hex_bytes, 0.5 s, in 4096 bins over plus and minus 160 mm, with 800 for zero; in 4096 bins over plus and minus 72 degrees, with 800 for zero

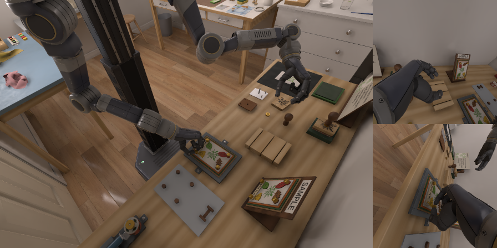R -30 646 374, 28 83 -47, 86 0 52, 3, tips 17 33 107, 19 58 108, 6 45 64, -10 42 57, -21 41 52. L 301 483 486, -55 60 -58, -72 0 69, 40, tips 15 -20 124, 24 -74 126, 7 -75 126, -10 -40 66, -22 -39 60. Base. Camera 1484, -9 77 63, 99 11 0

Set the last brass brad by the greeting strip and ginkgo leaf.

8638617FC800800800FE9800800800800800800800800800800800800800800800800800800800800800958800800800800800800800800800800800800800800800800800800
